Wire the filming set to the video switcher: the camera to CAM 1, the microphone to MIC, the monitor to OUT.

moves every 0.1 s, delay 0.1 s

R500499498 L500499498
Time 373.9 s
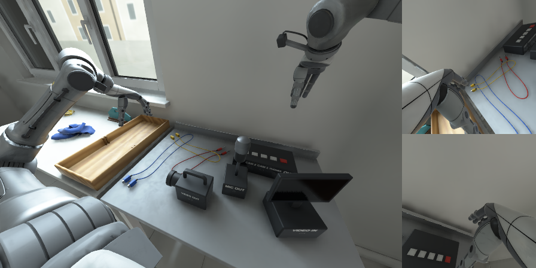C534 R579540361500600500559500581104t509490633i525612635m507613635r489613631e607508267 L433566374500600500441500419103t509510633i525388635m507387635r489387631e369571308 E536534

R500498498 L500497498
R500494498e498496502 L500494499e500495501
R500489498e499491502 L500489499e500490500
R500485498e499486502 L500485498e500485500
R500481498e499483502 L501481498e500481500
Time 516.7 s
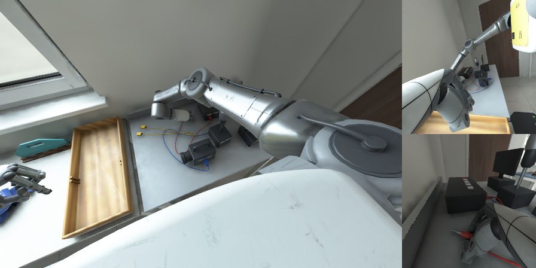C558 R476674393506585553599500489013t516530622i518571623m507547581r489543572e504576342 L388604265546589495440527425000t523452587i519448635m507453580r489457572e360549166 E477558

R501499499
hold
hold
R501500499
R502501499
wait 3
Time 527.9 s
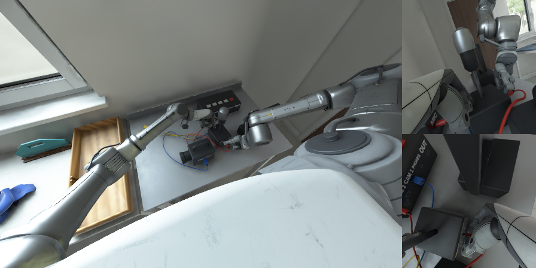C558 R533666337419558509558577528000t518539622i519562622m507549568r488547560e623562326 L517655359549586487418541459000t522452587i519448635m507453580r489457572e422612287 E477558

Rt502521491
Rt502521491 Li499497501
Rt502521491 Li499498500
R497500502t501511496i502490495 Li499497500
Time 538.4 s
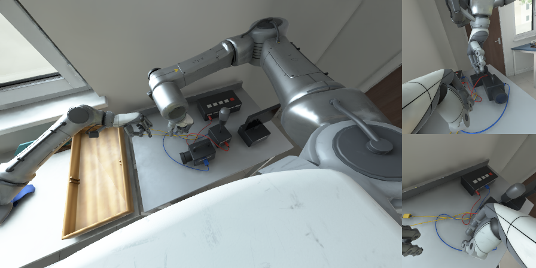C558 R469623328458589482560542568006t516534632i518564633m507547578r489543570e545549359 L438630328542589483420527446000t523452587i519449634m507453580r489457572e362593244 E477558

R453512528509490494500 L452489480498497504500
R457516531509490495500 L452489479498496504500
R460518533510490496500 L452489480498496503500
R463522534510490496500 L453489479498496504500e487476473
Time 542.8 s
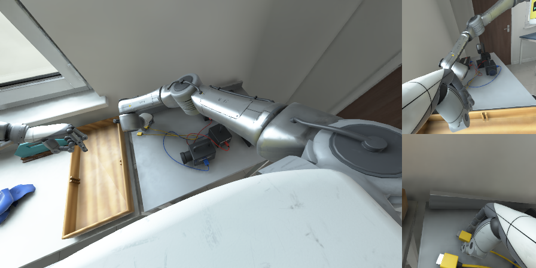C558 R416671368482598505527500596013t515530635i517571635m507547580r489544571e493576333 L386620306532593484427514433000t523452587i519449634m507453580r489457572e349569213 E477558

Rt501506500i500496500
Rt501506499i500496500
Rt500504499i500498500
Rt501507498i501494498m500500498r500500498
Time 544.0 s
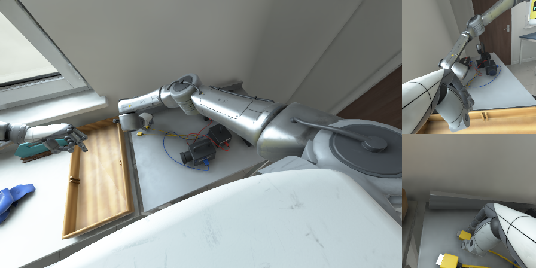C558 R416671369482598505527500596007t516534635i517567636m507547573r489544565e492576333 L386620306532593484427513433000t523452587i519449634m507453580r489457572e349569213 E477558

Rt500509498m500501498r500501498
hold
hold
R502497500t500508498m500500499r500501500
R502494500t500508498
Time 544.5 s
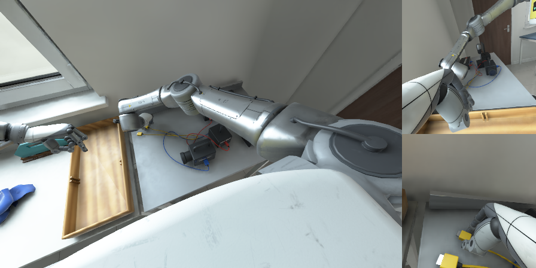C558 R416671369482598505527500596007t516535635i517567636m507548570r489545562e492576333 L386620306532593484427513433000t523452587i519449634m507453580r489457572e349569213 E477558

R501489500t500507498i501493498
R501486499t500505499i501495499m500500501r500500501
R502484499t500505499m500500502r500499502
R502485499t500506498m500500503r500499502
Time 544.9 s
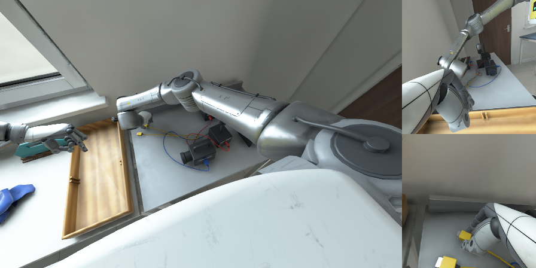C558 R416667369482598506527500596008t516534635i517568636m507548570r489546562e493574335 L386620306532593484427513433000t523452587i519449634m507453580r489457572e349569212 E477558

R501490499t500506498r500499502
R501496499
hold
hold
hold
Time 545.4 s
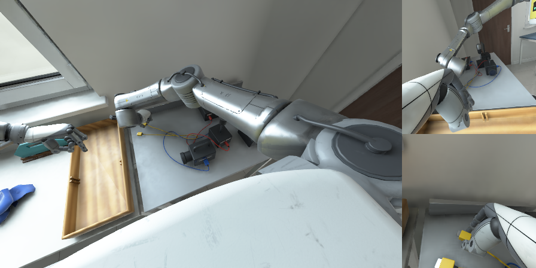C558 R416664369482598506527500596007t516535634i517568636m507548573r489545565e494571336 L386620306532593484427513433000t523452587i519449634m507453580r489457572e349569212 E477558

R506487490t500507499i501492498m500499501
R510475480t500511497i501488496m499500500
R513465472t501517495i502483494m500500498r500501498
R514462469t501521493i503480492m500500497r500501497
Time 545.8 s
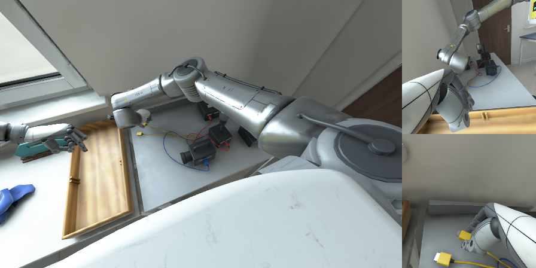C558 R418658364481598506527499596007t516535635i517567635m507548573r489545565e496567339 L386620306532593483427514433000t523452587i519449634m507453580r489457572e349569212 E477558

R513463471t502524491i504477491m500500497
R511469476t503527489i505475489m500501497r500501498
R507482485t503530488i505472488
R503492494t503532486i502469485r500501499
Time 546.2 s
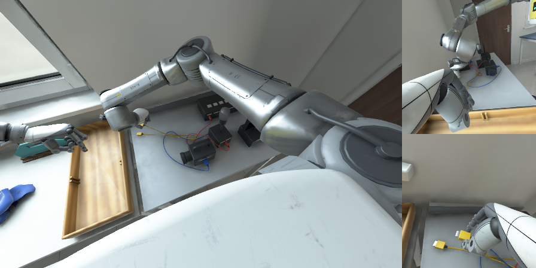C558 R422644353481598506527499596005t516536634i524566636m507548569r489546561e499556344 L386620306532593484427514433000t523452587i519449634m507453580r489457572e349569213 E477558

R501498499t503528489i498472487m500500499r500500499
Rt502521493i499479492r500500499
Rt502515495i501486495
Rt502515495
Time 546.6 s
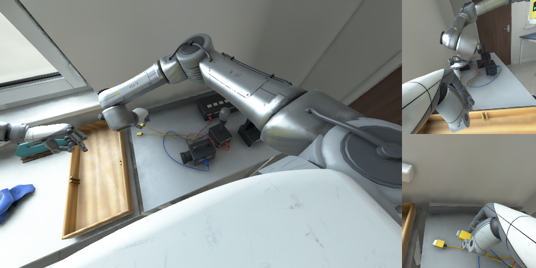C558 R422644352482598506527500596006t516535635i517566635m507548568r489546560e500555344 L386620306532593483427513433000t523452587i519449634m507453580r489457572e349569213 E477558

Rt502515495 B500496500
Rt502515495 B501488500
B502477500
Rt502516495 B503466501
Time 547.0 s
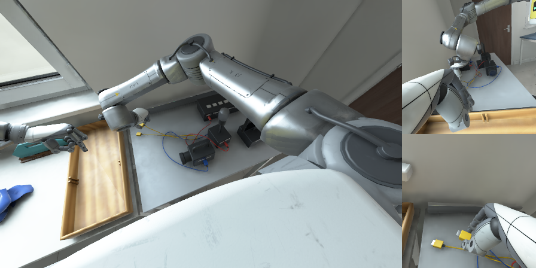C558 R423644353482598506527499596007t516535634i517567635m507548567r489547560e500555344 L387620306533593484427514433000t523452587i519449634m507453580r489457572e350569213 E477558

Rt502516495 B503456501
Rt502516495 B504447501
Rt501516495i502485495 B505440501
Rt501516495 B505435501
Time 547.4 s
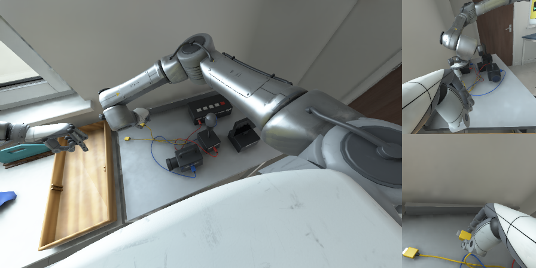C558 R423644353482598506527500596007t516535634i517567635m507548567r489547560e498555343 L387620306532593484427514433000t523452587i519449634m507453580r489457572e347569212 E477558

Rt502516495 B505431501
Rt502516495 B505429501
Rt502516495 B505429501
Rt502516495 B505432500
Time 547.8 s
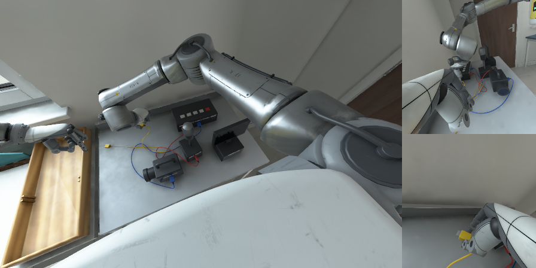C558 R423644353482598506527500596007t516535634i517567635m507548567r489547560e497555342 L386620306532593483427513433000t523452587i519449634m507453580r489457572e346569211 E477558

Rt502516495 B505437500
Rt501516495 B505443501
Rt501516495 B504451501
Rt501516495 B503460501
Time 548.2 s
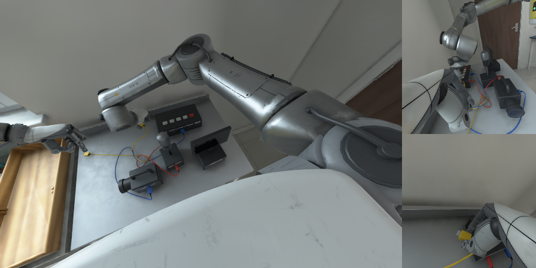C558 R422644352482598506527500596007t516535634i517567635m507548567r489547560e496555342 L385620305532593483427513433000t523452587i519449634m507453580r489457572e346569211 E477558

Rt501515496 B502470500
Rt501515496 B501481500
Rt501516495
Rt501516495
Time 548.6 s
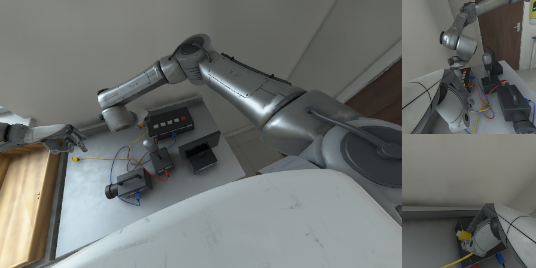C558 R422644352481598505527500596007t516535635i517566635m507548567r489547560e498555343 L385619305532593483427513433000t523452587i519449634m507453580r489457572e348569212 E477558

Rt501516495
Rt501516495
Rt501516495
Rt501516495
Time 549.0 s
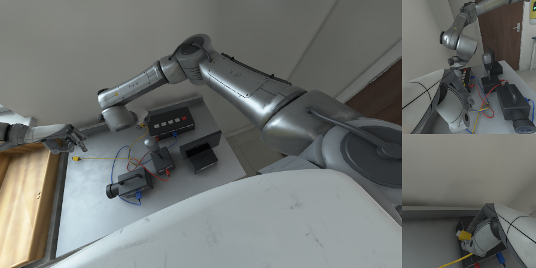C558 R423644352482598506527499596007t516535634i517566635m507548567r489547560e500555344 L386620306532593484427514433000t523452587i519449634m507453580r489457572e350569213 E477558

Rt501516495
Rt501516495
Rt501516495
Rt501516495
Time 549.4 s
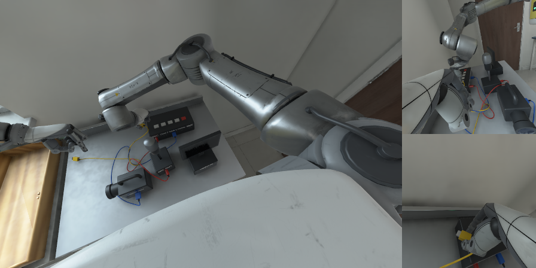C558 R422644352482598506527500596007t516535634i517566635m507548567r489547560e499555344 L386620306532593484427513433000t523452587i519449634m507453580r489457572e349569213 E477558

Rt501516495
Rt501516495
Rt501516495 E506500
Rt501516495 E527503
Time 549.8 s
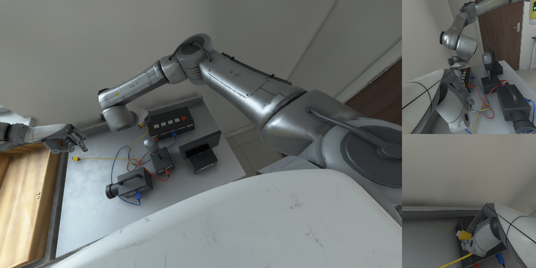C558 R423644352482598506527500596007t516535634i517566635m507548567r489547560e499555344 L386620306532593483427513433000t523452587i519449634m507453580r489457572e349569213 E477558

Rt501516495 E559507
Rt501516495 E592511
Rt501516495 E612513
Rt501516495 E614513
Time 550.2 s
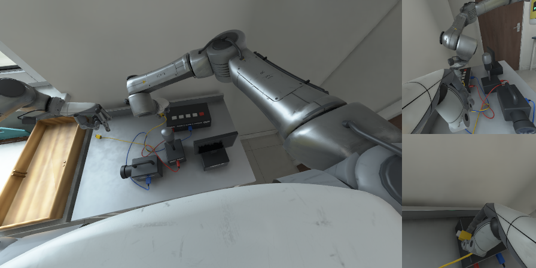C559 R454643368484598510550500587007t516535634i517566635m507548567r489547560e526554341 L407619331527593476413513453000t523452587i519449634m507453580r489457572e349568250 E491559

Rt501516495 E596510
Rt501516495 E562507
Rt501516495
Rt501516495
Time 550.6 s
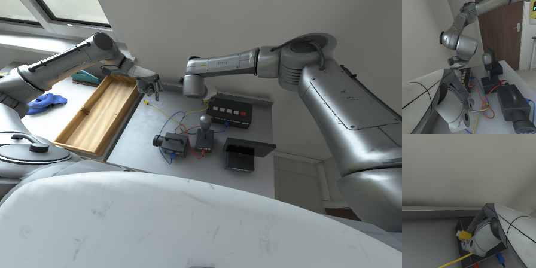C562 R507642376488598515578500562007t516535634i517566635m507548567r489547560e565553324 L450618359517593468402513488000t523452587i519449634m507453580r489457572e366567305 E513562

Rt501516495
Rt501516495
Rt501516495
Rt501516495
R503498497500501500500t501516495 L503500499
R514495489500506500500t500516495 L515503502
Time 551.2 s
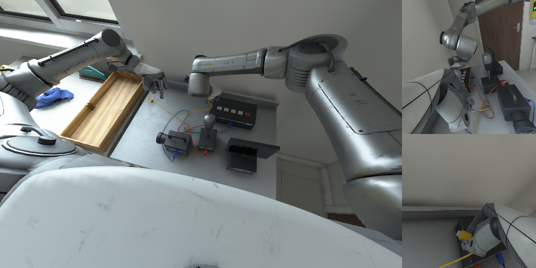C562 R511642376489598515580500560007t516535634i517566635m507548567r489547560e567553323 L453618361516593467401513491000t523452587i519449634m507453580r489457572e368567308 E515562

R527492480499511501500t500515495 L529507505499501499500
R537491473499515501500t501517495i503483494 L541510507499502499500
R539494471499517501500t501520493i504480492 L548511508499502499500
R538497470499518502500t501524492i504477491 L550512509
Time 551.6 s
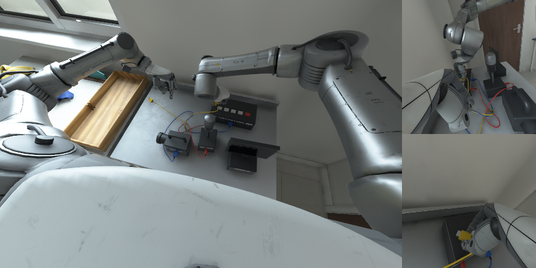C562 R522640368490598517589501547007t516535634i517566635m507548567r489547560e575551322 L466622363516592465401514492000t523452587i519449634m507453580r489457572e374573314 E515562

R537500469499518502500t502527490i504474489 L550513509500501499500
R538503467499518502500t502530488i504472488 L550513509500501498500
R539507466500517502500t503533486i504469485 L551512508500501499500e541516524
R539510465500517502500t503532486 L551512508500501499500e542513523
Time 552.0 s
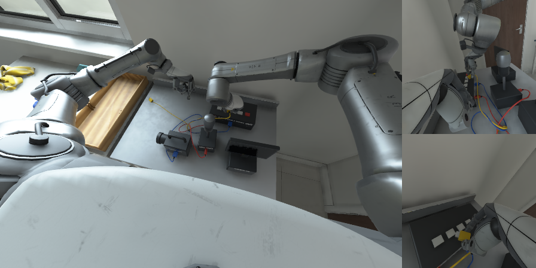C562 R537640356491598519597504523006t516535634i521566635m507548567r489547560e587552319 L486628368517591463401516494000t523452587i519449634m507453580r489457572e389582324 E515562

R539513465500518501500t503532486 L552512508
R536518469501518499500t503532487i504470486 L551513507
R532521474502517497500t503532487 L551512507501500500500
R526524480503516496500t504532486 L550511507
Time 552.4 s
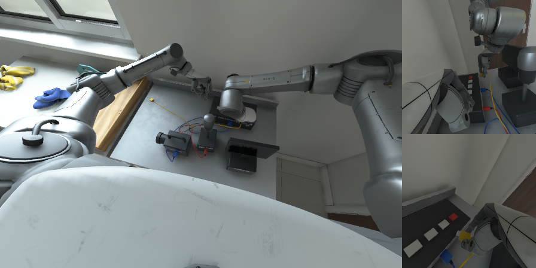C562 R551646343495597523600505499006t516535634i517566635m507548567r489547560e598556314 L506633371517591462401516495000t523452587i519449634m507453580r489457572e405587333 E515562

R521524486503514495500t502526490i504476490 L551511507501500500500
R514522492503511495500t501517495i502484495m500501499r500501499 L551512507
R510519496502508496500t501515495i502486495 L551512506
R508516498502506497500t501515495 L551512505502499501500e552500508
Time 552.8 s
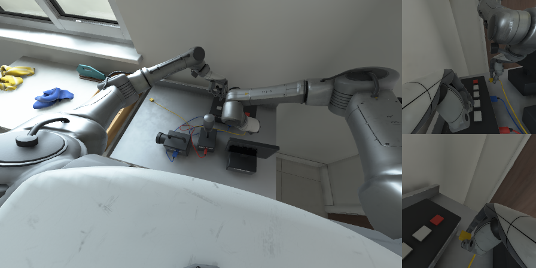C562 R560656339506596527598499481007t516535635i517566635m507549567r489547560e600565312 L527638375516591462401516496000t523452587i519449634m507453580r489457572e425591338 E515562

R506512499502505497500t501516495m500500501r500499501 L551511505502498501500e553497506
R504509499502503498500t501516495 L552510504503498501500
R502507499501502499500t501516495 L551510504503498500500
R501504499501501499500t501516495 L548510503503497501500
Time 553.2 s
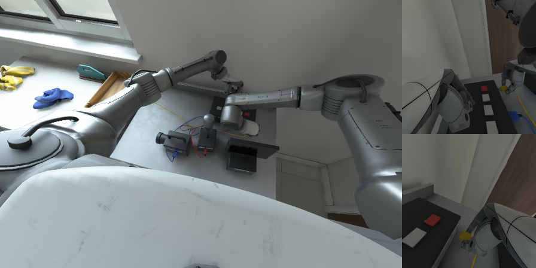C562 R562661339511595528597497475007t516535634i517566635m507549567r489546560e598569311 L548643377515592463401514495000t523452587i519449634m507453580r489457572e446590341 E515562

Rt501516495 L543509502503497501500
Rt501515495 L536506501503498501500
R499499499t501515495 L528505500503498500500
Rt501515496 L515508500
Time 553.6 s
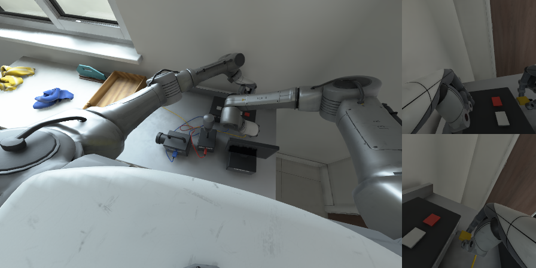C562 R562662339512595529597496474007t516535634i517566635m507549567r489546560e597570311 L565647378515593466401513493000t523452587i519449634m507453580r489457572e467588339 E515562

Rt501516495 L504511499
Rt501516495 L498512498501499500500
Rt501516495 L498511497
Rt501516495 L498509497
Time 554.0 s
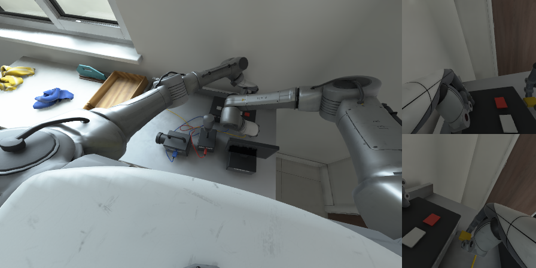C562 R562662339512595529597496474007t516534634i517566635m507549567r489546560e597571311 L568652378515593467401513492000t523452587i519449634m507453580r489457572e473589337 E515562

Rt501516495 L498511497
Rt501516495 L497514496
Rt501516495 L496517495
Rt501516495 L496518495i499497501
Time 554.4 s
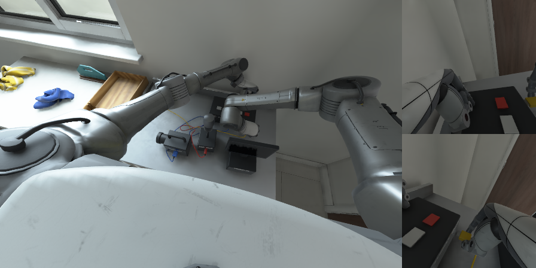C562 R562662340512595529597496474007t516534634i517566635m507549567r489546560e598571312 L569652379517593468401515492000t523452587i519451633m507453580r489457572e475589337 E515562

Rt501516495 Li499496501
Rt501516495
Rt501516495 Li499495502
Rt501516495 Li499493503
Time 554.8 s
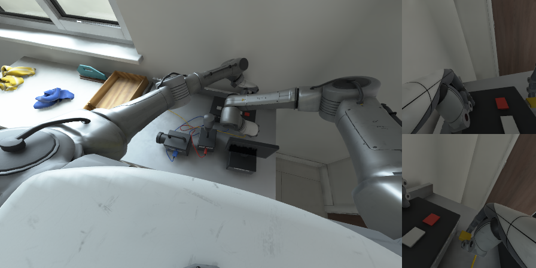C562 R562662340512595529597496474007t516534634i517566635m507549567r489546560e598571312 L569652380517593468401515492000t523452587i519452633m507453580r489457572e475589337 E515562

Rt501516495 Li499494502
R500499501t501516495 Li499493502
R500500502t501516495 Li499495502
Rt501516495 Li499495502
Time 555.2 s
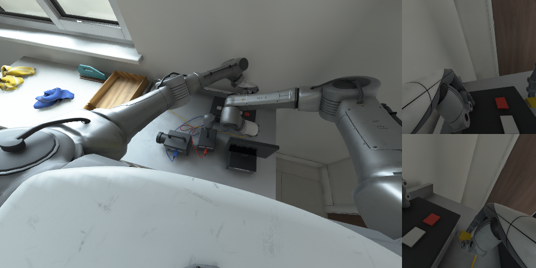C562 R562662340512595529597496474007t516534634i517566635m507549567r489546560e598571313 L569652380517593468401515492000t523452587i519451633m507453580r489457572e475589337 E515562

Rt500516495
Rt500516495
Rt500516495 Li499495502
Rt500516495
R500499501499501500500t500516495
R501499501498501499500t500516495 Li499492502
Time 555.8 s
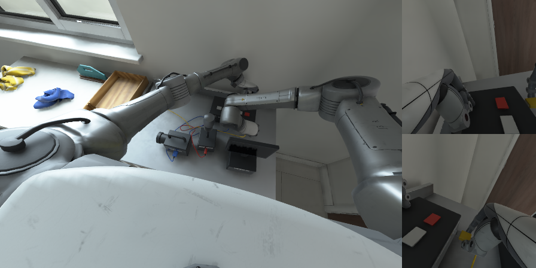C562 R562662340512595529597496474007t516534634i517566635m507549567r489546560e598571313 L569652380517593468401515492000t523452587i519452633m507453580r489457572e475589337 E515562

R502499502498501498500t500516495e494496504 Li499491502
R502500503t500516495e494492505 Li499493502
R501500504t500516495e495493504 L496517495i498492502
R502500504t500516495e498496502
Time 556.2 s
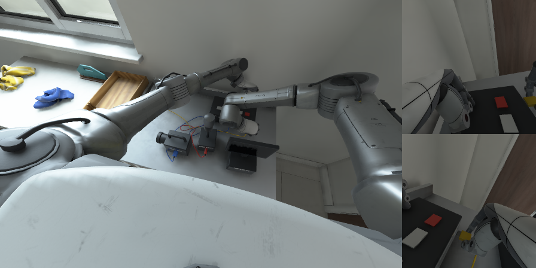C562 R563662341514595527596494473007t516534634i517566635m507549567r489546560e596569314 L569652380517593468401515492000t522453587i519452633m507453580r489457572e475589337 E515562

R502500504t500516495 Li498491502
R502500506t500516495
R502501508t500516495 Li498490503
R503501509t500517495i503483495
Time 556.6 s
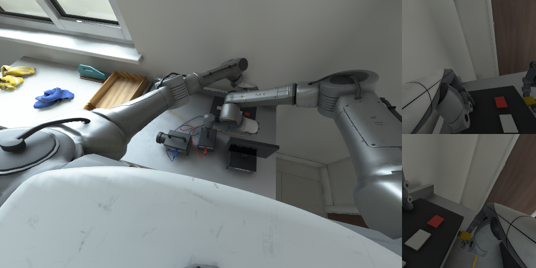C562 R563662343514595527596494473007t516535634i517566635m507549567r489546560e595568315 L569652380517593468401515492000t522453587i519451633m507453580r489457572e475589338 E515562

R504501510t501520494i504480493 Li498490503
R504500511t501523492i504477491 Li498489503
R503500508t501526491i504474489
Rt502528489i505471487
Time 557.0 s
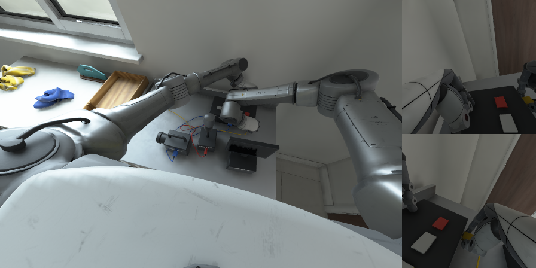C562 R564662346514595526596494473006t516536634i517566635m507549567r489546560e595568315 L569652380517593468401515492000t522453587i519451634m507453580r489457572e475589338 E515562

Rt502531487i505469485
Rt502531487i504468485 Li498488503
Rt503531487
Rt502532487
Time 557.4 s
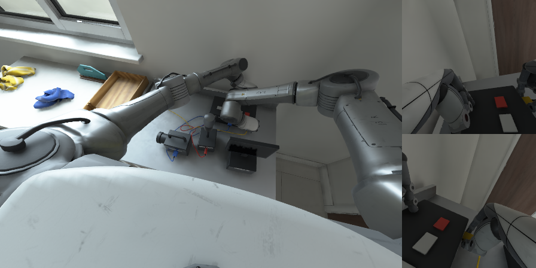C562 R564662346514595526596494473006t516536634i517566635m507549567r489546560e595568315 L569652380517593468401515492000t522453587i519450634m507453580r489457572e475589338 E515562

Rt502532487 Li498487503
R502501505t502532487
Rt502532486
Rt502532487 Li497486504
Rt502532487
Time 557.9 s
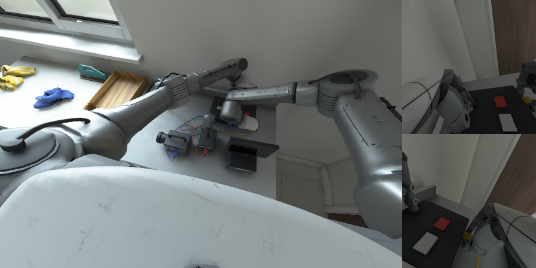C562 R564662346514595526596494473006t516536634i517566635m507549567r489546560e595568315 L569652380517593468401515492000t522453587i519450634m507453580r489457572e475589338 E515562

Rt502532487
Rt502532487
R501500504t502532487 Li497486504
R501500502t502532487
R500500500t502531487
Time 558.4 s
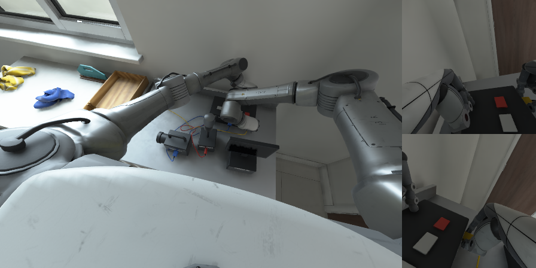C562 R564662346514595526596494473006t516536634i517566635m507549567r489546560e595568315 L569652380517593468401515492000t523452587i519449634m507453580r489457572e475589338 E515562

R500500498t502531487
Rt502531487
Rt501528489i505471487
Rt501525490i505474489
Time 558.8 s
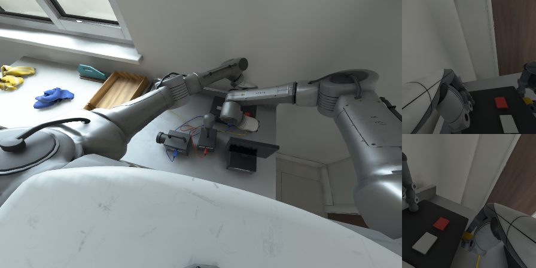C562 R564662345514595527596494473006t516536634i517566635m507549567r489546560e595568315 L569652380517593468401515492000t523452587i519450633m507453580r489457572e475589337 E515562

R500500499t501527490i504472488
Rt502530488i505469486
Rt502532487i506468485
Rt502531487
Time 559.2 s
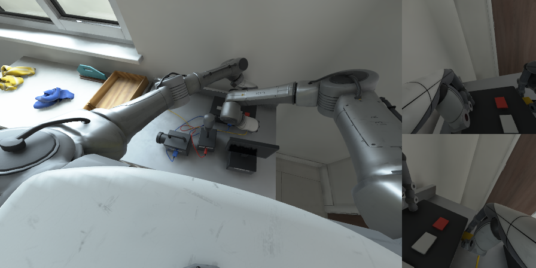C562 R564662345514595527596494473006t516536634i518566635m507549567r489546560e595568315 L569652380517593468401515492000t523452587i519450633m507453580r489457572e475589337 E515562

Rt501521493i503478492
Rt500505499i502495499 Li498487504
R500500500t500499500i501500500 Li498488503
Ri501501500 Li498489503
L497517495i498491503
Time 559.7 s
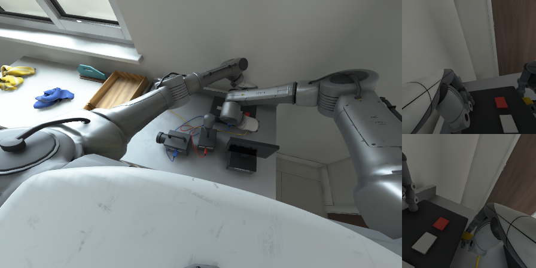C562 R564662345514595527596494473008t516534635i518568636m507549567r489546560e595568315 L569652380517593468401515492000t523452587i519450634m507453580r489457572e475589337 E515562

R501500500t500499500i500500499 L497512496i498492503
R500497500t499497500i500503500 L498507496i498493503
R499489498t499492499i500507500m500499505r500498504 L499502497i499494502e502496501
R498479496i499507500m500499506r500497507 L500496497i499495502
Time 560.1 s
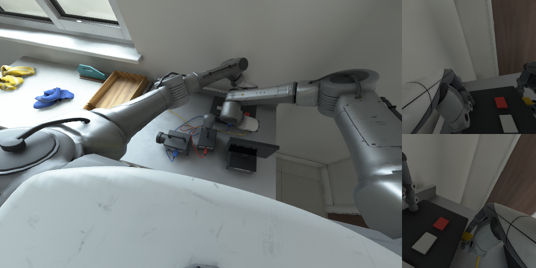C562 R564662345514595527596494473011t515532635i518570635m507549567r489546560e595567314 L569652379516593468401514492000t523452587i519450634m507453580r489457572e474589337 E515562

R499470495t500496500i499503500m500500506r500497507e504478503 L501488498i499497501
R499463495i499499500m499500506r500499506e500466506 L501480498i500499500
R498457496t500501500m499499505r500500504e500458506 L499472498i500502499
R498459497m500499504e498458505 L498472498i500502500
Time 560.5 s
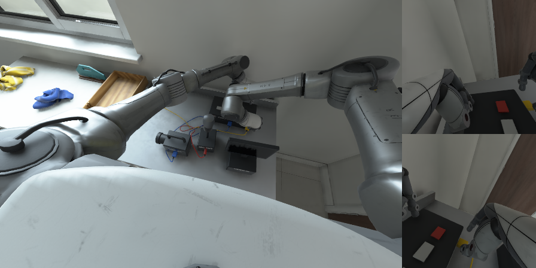C562 R563651343513595527596494473020t514526634i517575636m507548575r489543568e596558314 L569648378515593468401513492000t523452587i518446635m507453580r489457572e471587338 E515562

R498475498m500499503e497475503 L498482498
Rm500500502r500500501e497489502 L499493499
hold
hold
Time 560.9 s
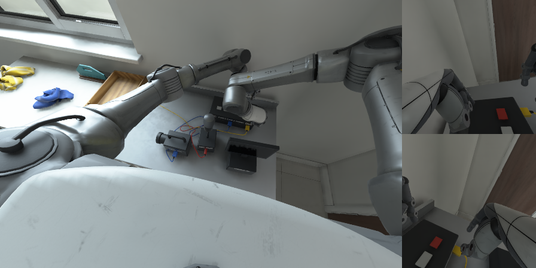C562 R563640342514595527596494473018t515527634i517574636m507547580r489543571e596546316 L569640378515593468401513492000t523452587i519449634m507453580r489457572e469585340 E515562

hold
hold
R499499498 L497499498
R499500498
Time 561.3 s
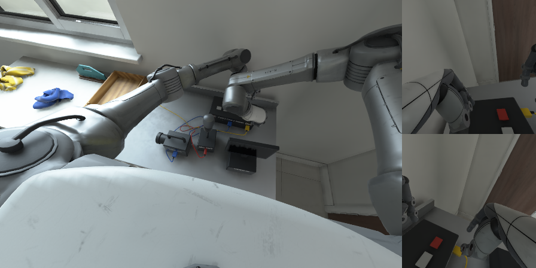C562 R563640342514595527596494473018t515527634i517574636m507547580r489543571e595546316 L569640378515593468401513492000t523452587i519449634m507453580r489457572e469585340 E515562

hold
R499500499
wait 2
Lt500500504i499494502
Lt497503523i497477505
